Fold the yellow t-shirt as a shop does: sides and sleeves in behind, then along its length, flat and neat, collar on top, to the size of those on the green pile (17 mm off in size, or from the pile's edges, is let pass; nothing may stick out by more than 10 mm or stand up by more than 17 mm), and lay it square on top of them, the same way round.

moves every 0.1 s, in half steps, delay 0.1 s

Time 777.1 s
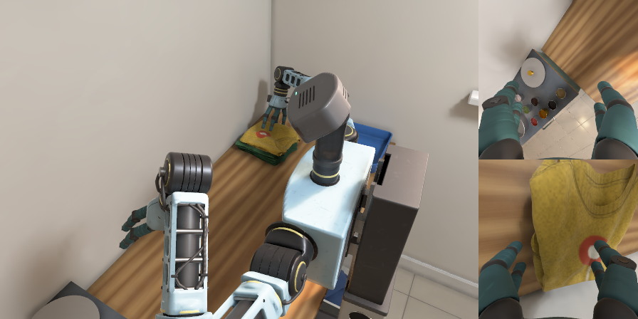C540 R526731586479592468450462422105t518439631i519561631m481561631r481439631e562668532 L454648366461591516592537517112t519566631i519434631m481434631r481567631e479649300

R487502504
hold
hold
hold
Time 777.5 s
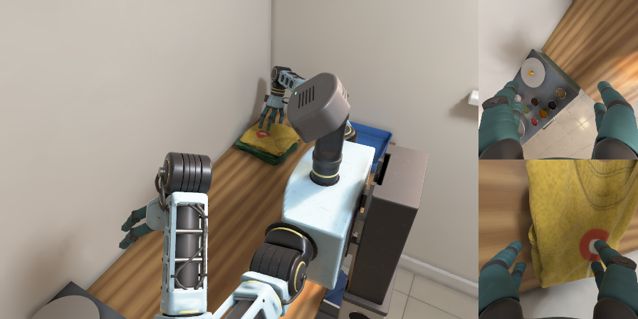C540 R523731587479592468450462422105t518439631i519561631m481561631r481439631e554671531 L454648366461591516592537517112t519566631i519434631m481434631r481567631e479649300

hold
hold
R503498496
R503498492
R504498491502500498500
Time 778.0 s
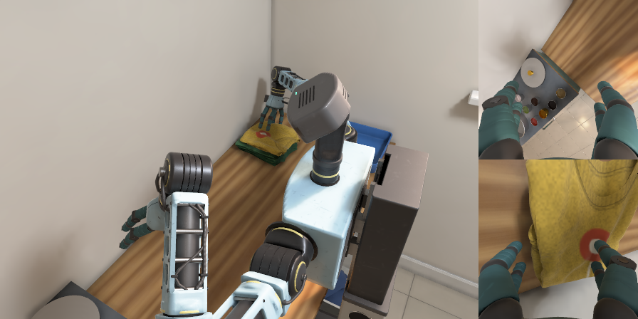C540 R523731587479592468450462422105t518439631i519561631m481561631r481439631e554671531 L454648366461591516592537517112t519566631i519434631m481434631r481567631e479649300

R504498489
R504498487
R503498486
R501498486
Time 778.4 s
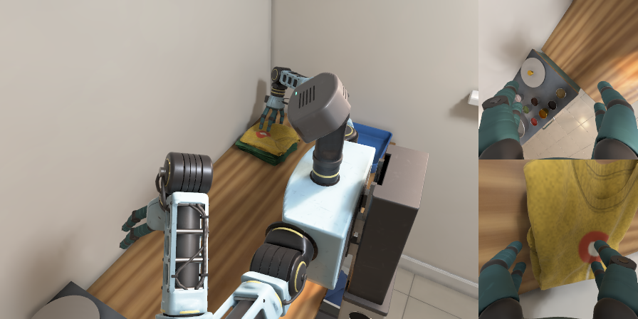C540 R524731586480593469450463422105t518439631i519561631m481561631r481439631e561668532 L454648366461591516592537517112t519566631i519434631m481434631r481567631e479649300

R498498487
R498496487
R496496487
R496496487
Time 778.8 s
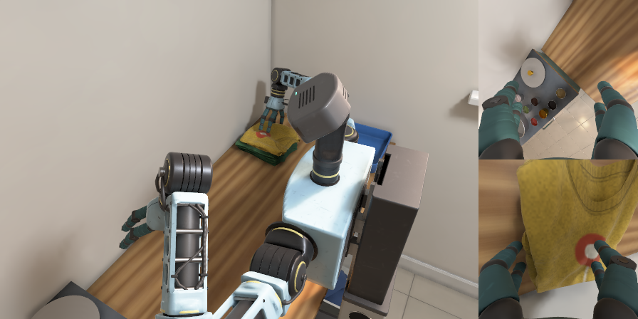C540 R524731584480593469450463422105t518439631i519561631m481561631r481439631e566667532 L454648366461591516592537517112t519566631i519434631m481434631r481567631e479649300

R494496487
R494496487
R496496487
R496496487
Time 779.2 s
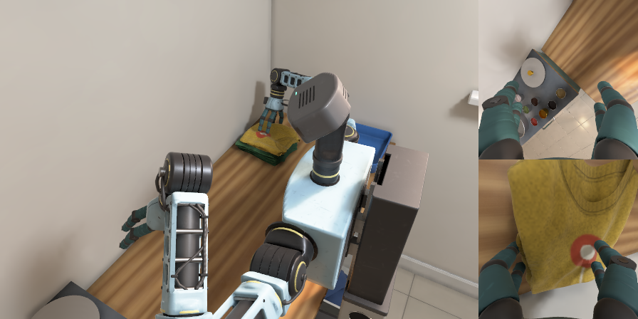C540 R523731582480593469450463422105t518439631i519561631m481561631r481439631e568666532 L454648366461591516592537517112t519566631i519434631m481434631r481567631e479649300

R496494487
R496494489
R496494489
R496494491
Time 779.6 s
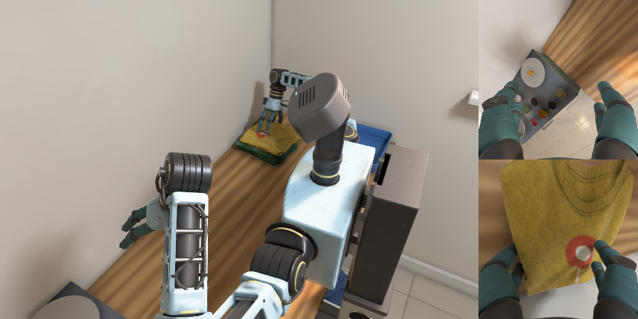C540 R522730580480593469450463422105t518439631i519561631m481561631r481439631e570666532 L454648366461591516592537517112t519566631i519434631m481434631r481567631e479649300

R496494491
R497494493
hold
hold
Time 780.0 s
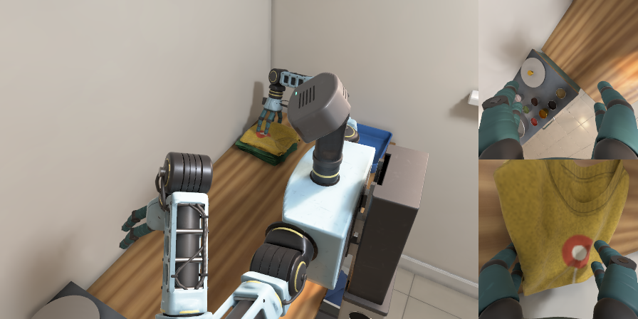C540 R521730579480593469450463422105t518439631i519561631m481561631r481438631e571665532 L454648366461591516592537517112t519566631i519434631m481434631r481567631e479649300

hold
Rr500501500
hold
hold
hold
hold
Rr500501500
hold
hold
hold
hold
hold
hold
Rr500501501
hold
hold
hold
hold
hold
Rr500501500
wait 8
R504498503
R507498507
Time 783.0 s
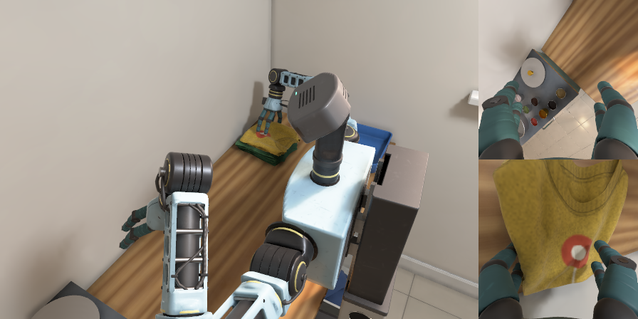C540 R521730579480593469450463422105t518439631i519561631m481561631r481439631e571665532 L454648366461591516592537517112t519566631i519434631m481434631r481567631e479649300

R508498512
R510498514
R510498514r500499500
R510498512
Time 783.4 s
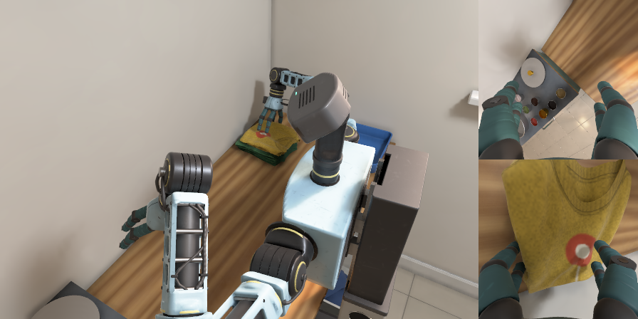C540 R522730581480593469450463422105t518439631i519561631m481561631r481439631e569666532 L454648366461591516592537517112t519566631i519434631m481434631r481567631e479649300

R508498512
R506498509
R509492506
R508486503
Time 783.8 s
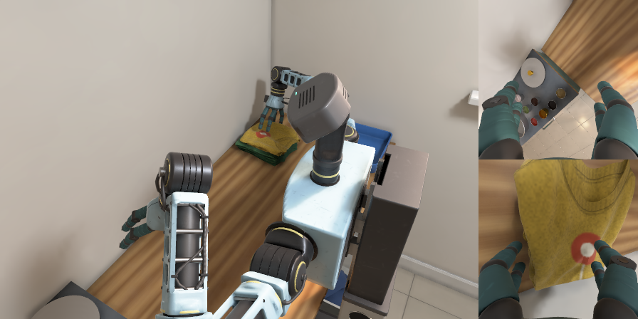C540 R523729584480593469450463422105t518439631i519561631m481561631r481438631e567666532 L454648366461591516592537517112t519566631i519434631m481434631r481567631e479649300

R506486501r500501500
hold
hold
hold
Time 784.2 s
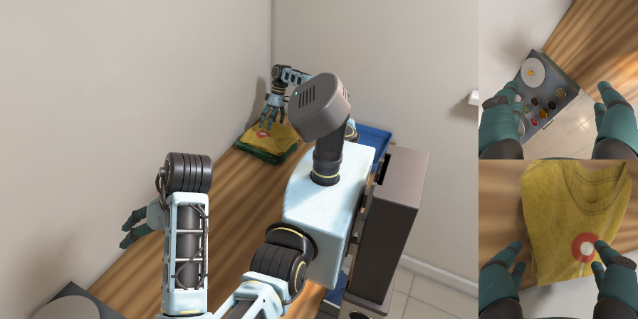C540 R524728584480593469450463422105t518439631i519561631m481561631r481439631e566666532 L454648366461591516592537517112t519566631i519434631m481434631r481567631e479649300

R506484499
R511470498t500495500i500505500m500505500r500495500
R515458497
R517454495
R518456493r500498500
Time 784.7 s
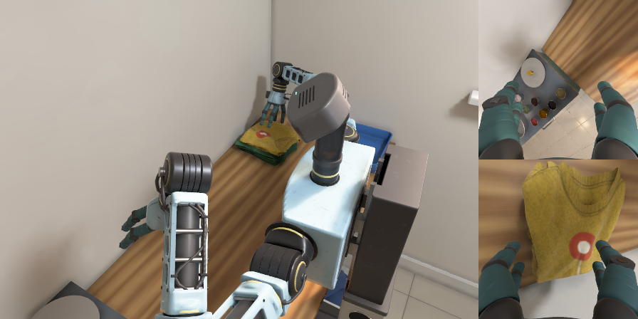C540 R525724584480593469450463422112t518435631i519564631m481565631r481436631e568665532 L454648366461591516592537517112t519566631i519434631m481434631r481567631e479649300

R520462491
R521472487504502501500
R523482486509504504500
R526488482517504507500
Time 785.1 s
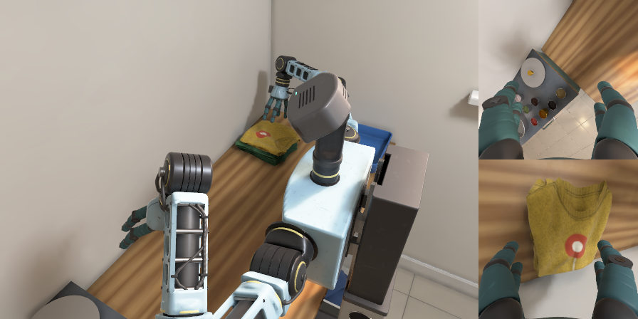C540 R528718583480593470449463422112t518434631i519566631m481566631r481434631e574663532 L454648366461591516592537517112t519566631i519434631m481434631r481567631e479649300

R529490477521504508500
R531492473521504508500
R534492472521506508500
R536494470521506510500e580542460
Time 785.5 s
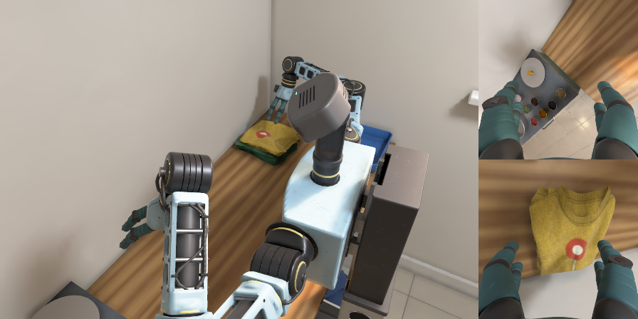C540 R533716580476595481449470419112t518434631i519566631m481566631r481434631e589666528 L454648366461591516592537517112t519566631i519434631m481434631r481567631e479649300

R538494468523504510500
R541494465523504510500
R541494465523504508500
R541494465523506508500
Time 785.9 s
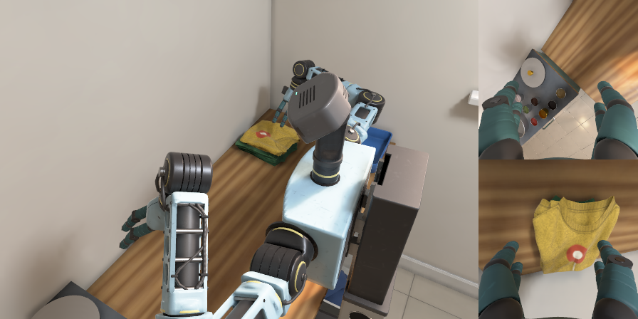C540 R539715576470595494447479418112t518434631i519566631m481566631r481434631e603673520 L454648366461591516592536517112t519566631i519434631m481434631r481567631e479649300

R541496465521506508500
R541496465521504510500
R541498467521504510500e549538434
R538498468521504508500e542538435
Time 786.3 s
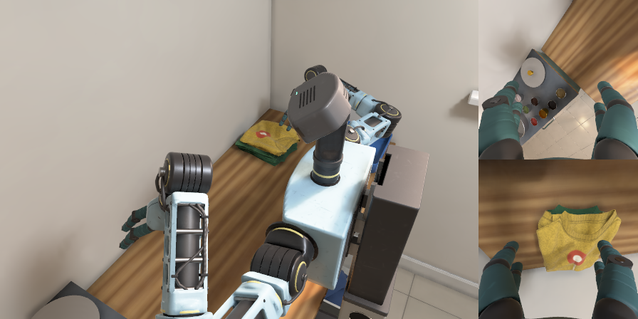C540 R546715570465593508445487417112t518434631i519566631m481566631r481434631e614680510 L454648366461591516592536517112t519566631i519434631m481434631r481567631e479649300

R534498472521504508500
R529500475521504508500
R526500478519504508500
R524502482517504509500
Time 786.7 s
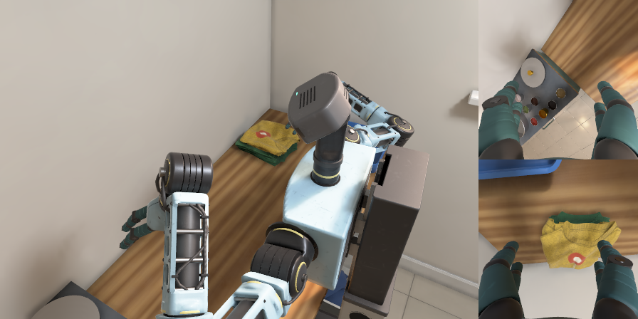C540 R552715566461590521444495417112t518434631i519566631m481566631r481434631e621686499 L454648366461591516592537517112t519566631i519434631m481434631r481567631e479649300

R519504483513502508500
R517508485510502510500
R515514486508500510500
R514522488506500509500
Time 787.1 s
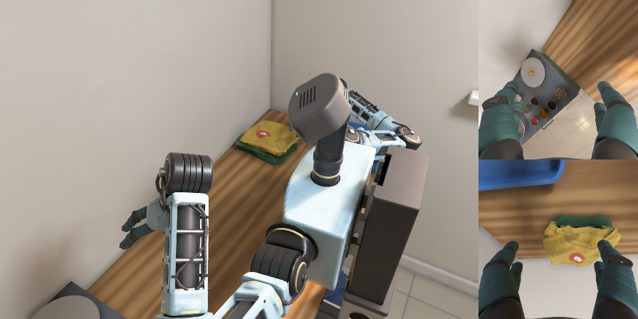C540 R555715563457585530442500418112t518434631i519566631m481566631r481434631e625689490 L454648366461591516592537517112t519566631i519434631m481434631r481567631e479649300

R514526490506500509500e511506459
R512532490504500509500e523472462
R512534490504500509500e530436469
R510534492505498507500e533412477
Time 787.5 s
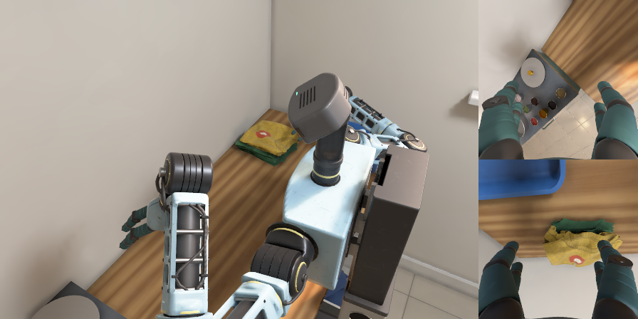C540 R557719562453582533442500418112t518434631i519566631m481566631r481434631e627690483 L454648366461591516592537517112t519566631i519434631m481434631r481567631e479649300

R509532494507500507500e528406483
R507532493505500507500e518418491
R507530495505500507500e509444496
R507520497503500505500e505466497
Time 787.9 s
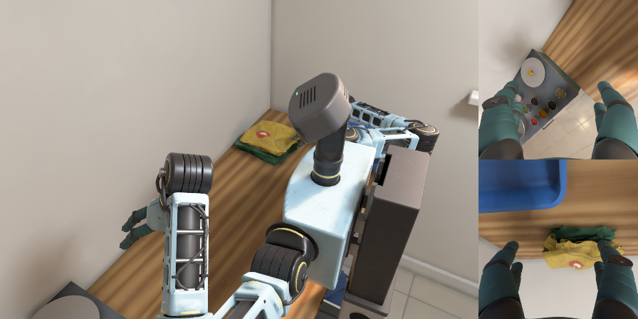C540 R559725560449578535443500418112t518434631i519566631m481566631r481434631e631676480 L454648366461591516591537517112t519566631i519434631m481434631r481567631e479649300

hold
R502504498
hold
hold
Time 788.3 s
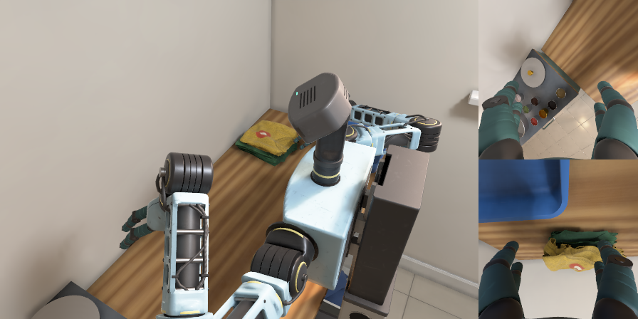C540 R559728560448577537443500418112t518434631i519566631m481566631r481434631e632671479 L454648366461591516591537517112t519566631i519434631m481434631r481567631e479649300

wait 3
R498498500
hold
hold
R500500500
hold
hold
R500492500498500500500t500505500i500495500m500495500r500505500
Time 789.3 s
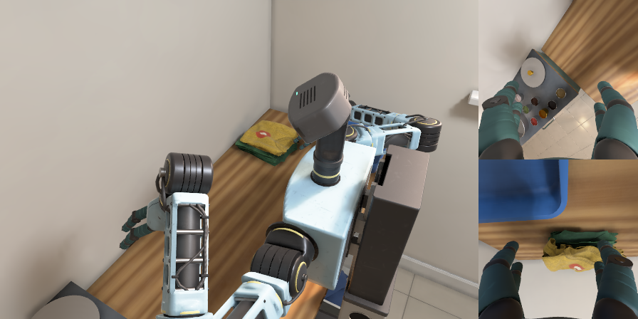C540 R559728560448577537443500418112t518434631i519566631m481566631r481434631e632671479 L454648366461591516591537517112t519566631i519434631m481434631r481567631e479649300

R500486500496500497500
R498480502495500495500t500505500
R498480502495498493500t500505500i500497500m500496500r500504500
R497478504495498493500t500505500i500496500m500496500r500504500
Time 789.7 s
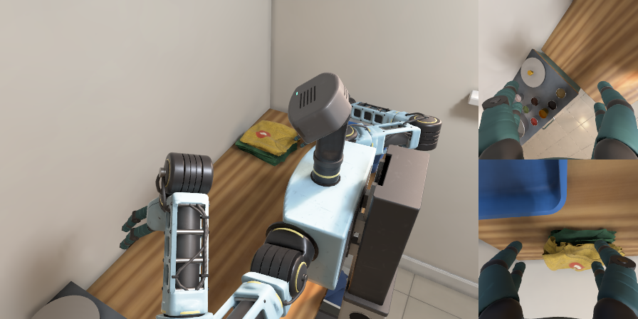C540 R559726560449579535443499418105t518440631i519561632m481561631r481439631e632670480 L454648366461591516591537517112t519566631i519434631m481434631r481567631e479649300

R497476504493498493500t500505500m500496500r500504500
R497476504493498493500t500505500i500497500m500496500r500504500
R495476505493498493500t500505500i500497500m500496500r500504500
R495476507494500491500t500505500i500497500r500504500
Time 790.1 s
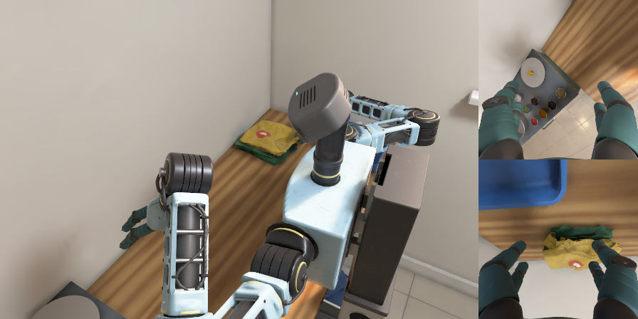C540 R559722561452582531444499417095t518446631i519557632m481557632r481444631e631668483 L454648366461591516591537517112t519566631i519434631m481434631r481567631e479649300

R495476507494500491500t500505500i500497500m500497500r500504500
R493478507492498490500t500505500i500497499m500497499r500504499
R492480509492498490500t500505500i500497499m500497499r500504499
R492484511492498490500t500505500i500497500m500497500r500504500
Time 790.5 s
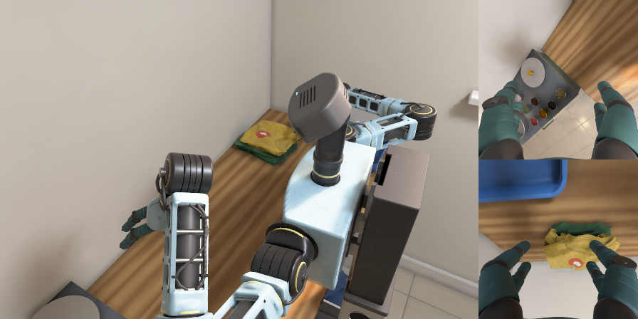C540 R558718562456586527444498417085t518452631i519553631m481553631r481448631e630665487 L454648366461591516591537517112t519566631i519434631m481434631r481567631e479649300

R490486510492498490500t500505500i500496500m500495500r500505500
R490488510492498490500t500505500i500495500m500495500r500506500
R490492510492498490500t500505500m500495500
R487494514490498490500t500505500i500496500m500495500r500505500
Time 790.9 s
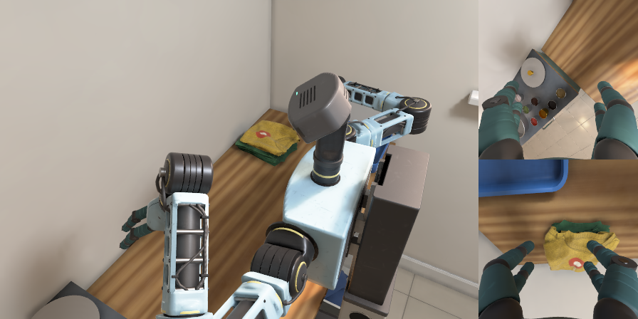C540 R556716564461590522445497417075t518458631i519549631m481548631r481454631e627663493 L454648366461591516591537517112t519566631i519434631m481434631r481567631e479649300

R485498516488498488500t500505500i500495500m500495500r500506500
R482498521488498488500t500505500i500495500m500495500
R479500525488498488500t500505500i500495500m500495500r500505500
R475500528488498488500t500505500i500495500m500495500r500505500
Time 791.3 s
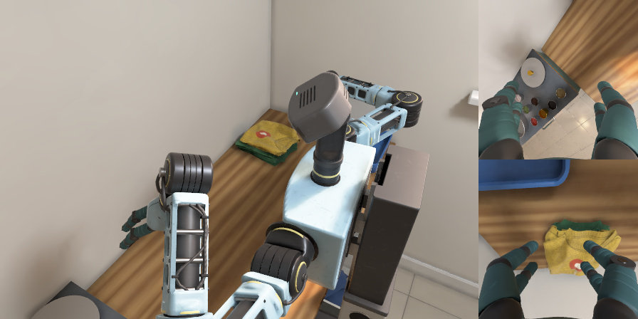C540 R554716567467593515446495416064t518464631i519544631m481543631r481459631e623662500 L454648366461591516591537517112t519566631i519434631m481434631r481567631e479649300

R473500528486498487500t500505500i500495500m500495500r500505500
R470500529486498487500t500505500i500495500m500495500r500505500
R470498529488498488500t500505500i500495500m500495500r500505500
R470500529488498488500t500505500i500495500m500495500r500505500
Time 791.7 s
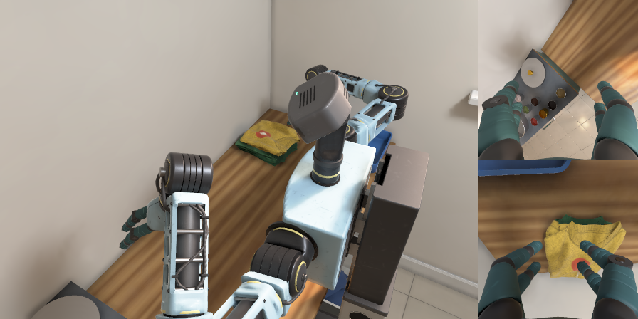C540 R549716572474596507446491416053t518470631i519539631m481538631r481464631e616661510 L454648366461591516591537517112t519566631i519434631m481434631r481567631e479649300

R470500529488498488500t500505500i500495500m500495500r500505500
R473500528488498488500t500505500i500495500m500495500r500505500
R475500524488498488500t500505500i500495500m500495500r500505500
R478500520490500488500t500505500i500495500m500495500r500505500
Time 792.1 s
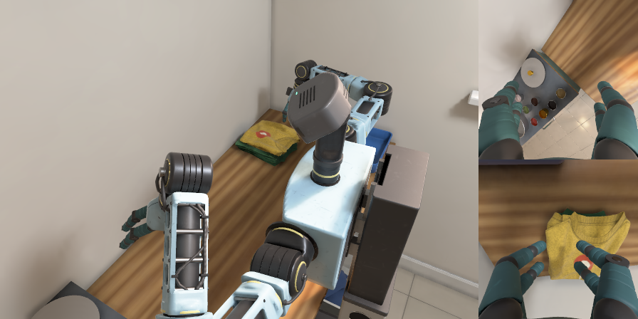C540 R544716577481598499447489416041t518476631i519533631m481532631r481470631e606662519 L454648366461591516592537517112t519566631i519434631m481434631r481567631e479649300

R479500516492500490500t500505500i500495500m500495500r500505500
R481502513495500493500t500505500i500495500m500495500r500505500
R482506511497500495500t500505500i500495500m500495500r500505500
R484508509497500495500t500505500i500495500m500495500r500505500
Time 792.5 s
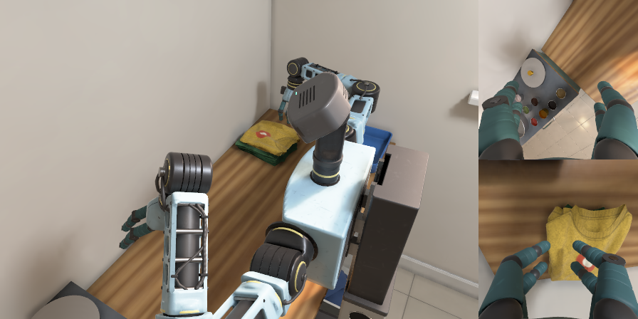C540 R541717580487599493446487417030t518482631i519528631m481527631r481475631e598664524 L454648366461591516592537517112t519566631i519434631m481434631r481567631e479649300

R484510509497500495500t500505500i500495500m500495500r500505500
R486510510t500505500i500494500m500495500r500505500
R488512508498500498500t500504500i500495500m500495500r500505500
R488512508498500498500i500495500m500495500r500505500
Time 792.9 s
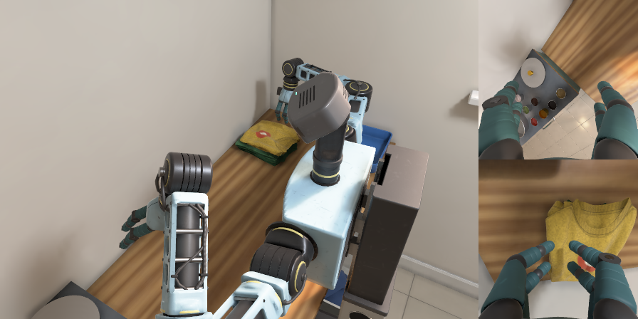C540 R538719582489599491446487417018t518488631i519522631m481521631r481481631e593665526 L454648366461591516592537517112t519566631i519434631m481434631r481567631e479649300

R491514506496500497500i500495500m500495500r500505500
R489514506497500495500i500495500m500495500r500505500
R491514504i500495500m500495500r500505500
R491512504498500498500i500495500m500495500r500504500
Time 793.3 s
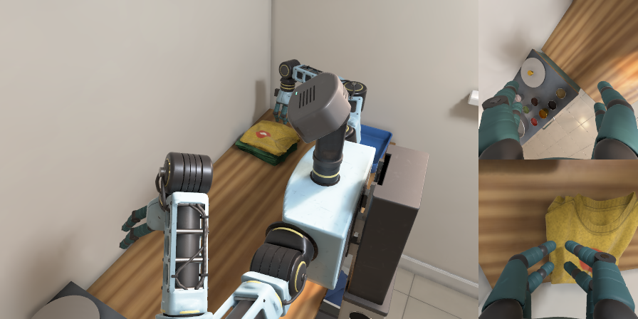C540 R536721583491599489446486417011t518490631i519517631m481516631r481486631e589666528 L454648366461591516592537517112t519566631i519434631m481434631r481567631e479649300

R493510503498500498500i500495500m500495500r500503500
R496506501t500502499i500497499m500497499r500503499
Rt500507497i500490496m500490496r500510496
Rt500501500i500498500m500499500r500501500
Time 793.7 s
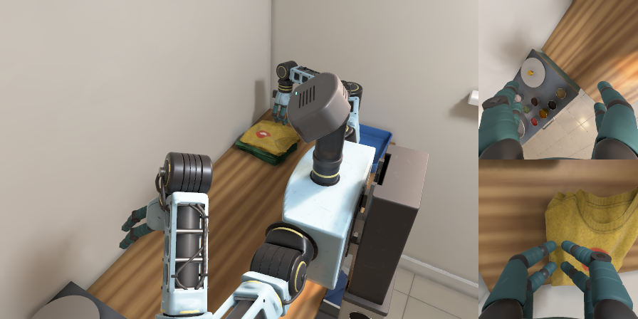C540 R535723584492599488446486417005t518491631i519512631m481511631r481490631e586667529 L454648366461591516592537517112t519566631i519434631m481434631r481567631e479649300

Rt500498501r500498501
hold
Rr500498501
hold
hold
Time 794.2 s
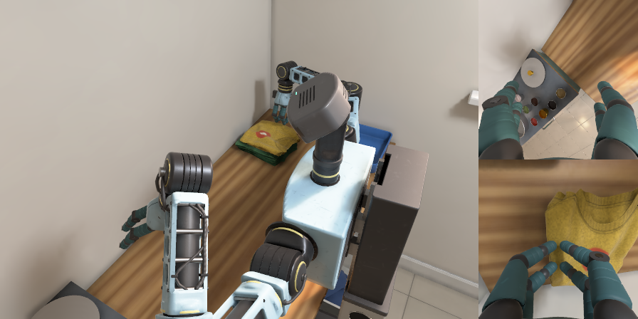C540 R535723584492599488446486417004t518490631i519510631m481510631r481490631e585667529 L454648366461591516592537517112t519566631i519434631m481434631r481567631e479649300

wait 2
R503500496
R503504496
R501506496
R499508496
R499510494
R499510494
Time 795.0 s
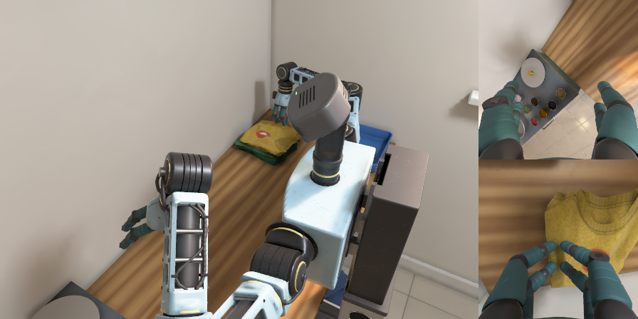C540 R535724583492599488446486417004t518490631i519510631m481510631r481490631e586667529 L454648366461591516592537517112t519566631i519434631m481434631r481567631e479649300

R499510492
R497510491
R497510493
R497510493
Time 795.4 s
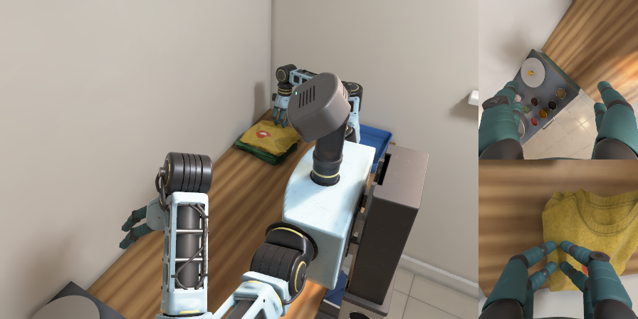C540 R534726582492599488446486417004t518490631i519510631m481510631r481490631e586667529 L454648366461591516592537517112t519566631i519434631m481434631r481567631e479649300

R497510493
R497510491
R499510492
R499510492
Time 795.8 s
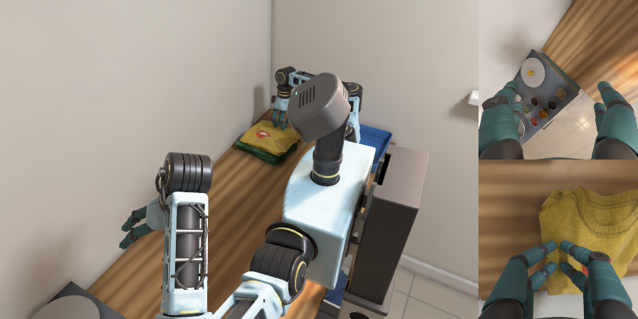C540 R534728582492599488446486417004t518490631i519510631m481510631r481490631e586667529 L454648366461591516592537517112t519566631i519434631m481434631r481567631e479649300

R499510494
R499508496
R499508496
R499508496
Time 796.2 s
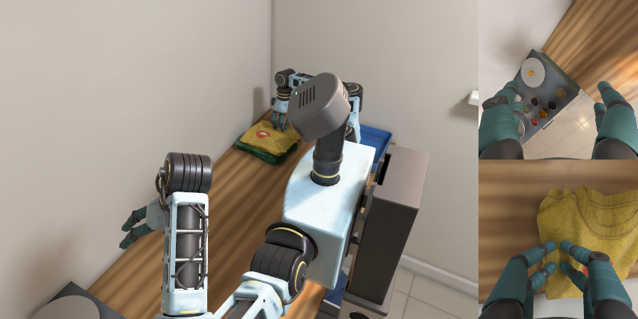C540 R534730581492599488446486417004t518490631i519510631m481510631r481490631e587668529 L454648366461591516592537517112t519566631i519434631m481434631r481567631e479649300

R499508496
R501508496
R501506496
hold
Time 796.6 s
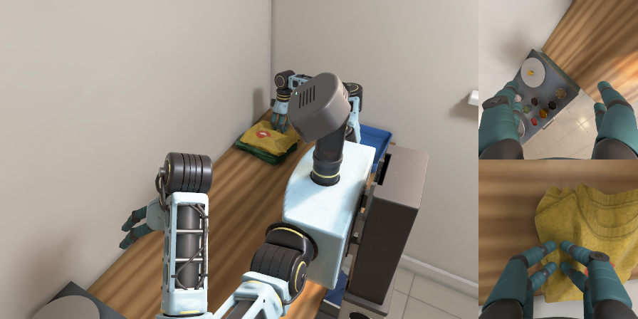C540 R533732580492599488446486417004t518490631i519510631m481510631r481490631e586668529 L454648366461591516592537517112t519566631i519434631m481434631r481567631e479649300

hold
R500502498
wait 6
Rr500499500
hold
hold
hold
hold
hold
R502504498
hold
R502506498r500500501
R500508498m500501501
R500510498
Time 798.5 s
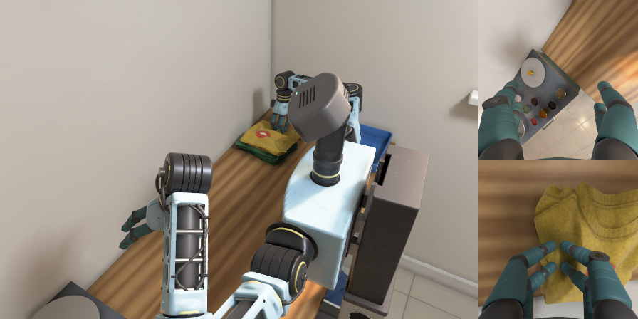C540 R533732580492599489446486417004t518490631i519510631m481510631r481490631e586668529 L454648366461591516592537517112t519566631i519434631m481434631r481567631e479649300

R500510498
Rt501499500
hold
hold
hold
Rt500499501
Rr500498501
Rm500500499
Ri500499500
hold
hold
Rt500498501
Rm500501501
Rt499498501i500501500r500498501
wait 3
R500504498
R500498498
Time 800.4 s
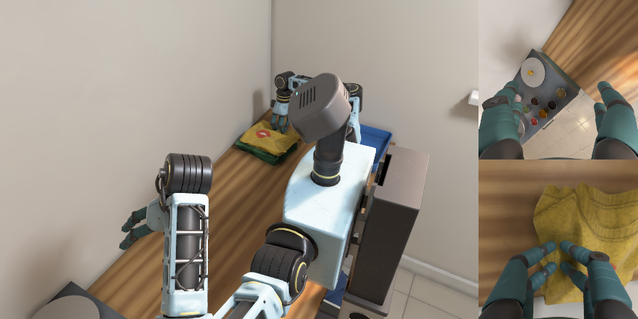C540 R533732580492599489446486417004t518490631i519510631m481510631r481490631e586668529 L454648366461591516592537517112t519566631i519434631m481434631r481567631e479649300

R500492498t500499501
R502488498i500501501r500498501
R502484498t501499500
R502480498t501500500i500500501
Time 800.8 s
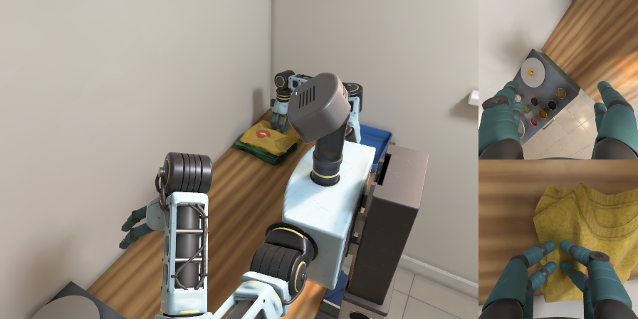C540 R533731580492599489446486417005t518489632i519510631m481510631r481489632e587668529 L454648366461591516592537517112t519566631i519434631m481434631r481567631e479649300

R500478498500498500500i500499500
R500480498m500499500r500501500
R498480500t500501499r500501499
R498482502
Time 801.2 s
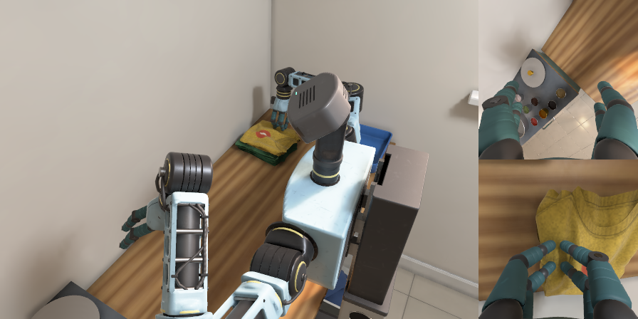C540 R533728580492599488446486417005t519489632i519510632m481510631r481489632e587667529 L454648366461591516592537517112t519566631i519434631m481434631r481567631e479649300

R490482508r500501499
R485484516
R478486522
R473488526
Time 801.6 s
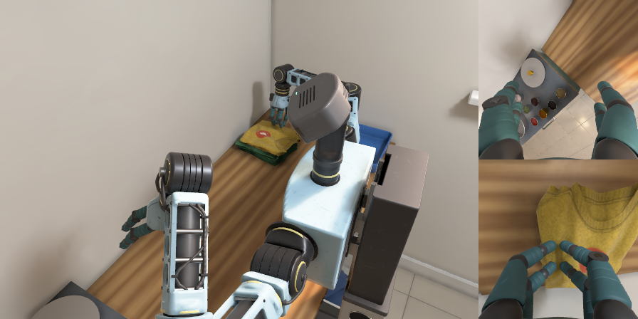C540 R531725582492599488446486417004t519490631i519510632m481510631r481490631e585667529 L454648366461591516592537517112t519566631i519434631m481434631r481567631e479649300

R471490525500500500500
R473494524
R476498522
R478502520
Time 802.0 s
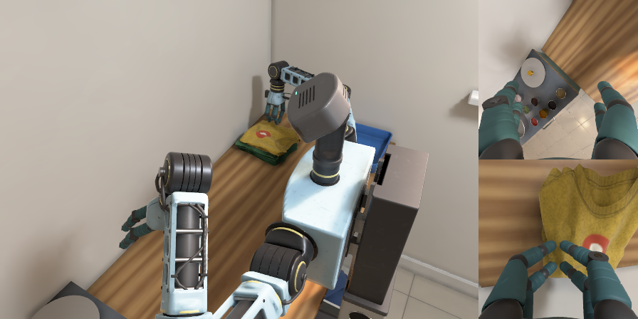C540 R527724587492599487446485417004t519490631i519510632m481510631r481490631e576669531 L454648366461591516592537517112t519566631i519434631m481434631r481567631e479649300

R480504519
R481506517
R483506517
R485506514
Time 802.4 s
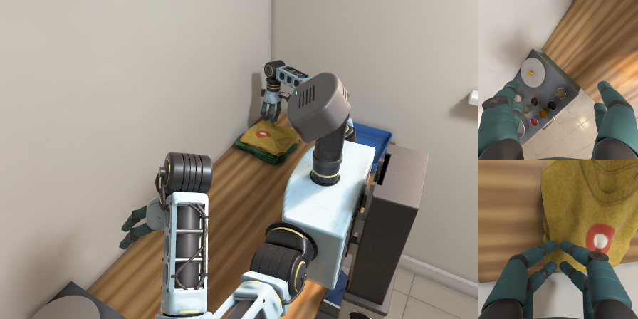C540 R523725590493599487446485417004t519490631i519510632m481510631r481490631e568670532 L454648366461591516592537517112t519566631i519434631m481434631r481567631e479649300

R490504508
R495502503
hold
hold
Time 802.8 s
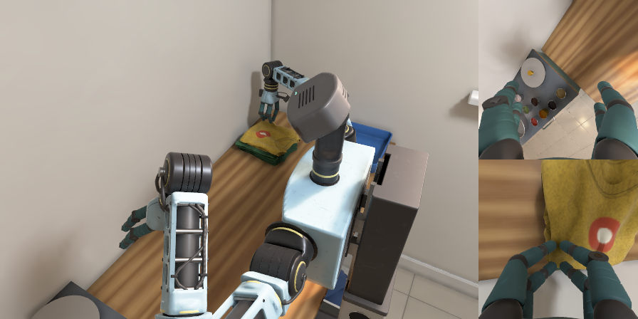C540 R521726592493599488447486417004t519490631i519510632m481510631r481490631e563670532 L454648366461591516592537517112t519566631i519434631m481434631r481567631e479649300

hold
R501500496
R501504494
R501508492
R501510492
R500510490
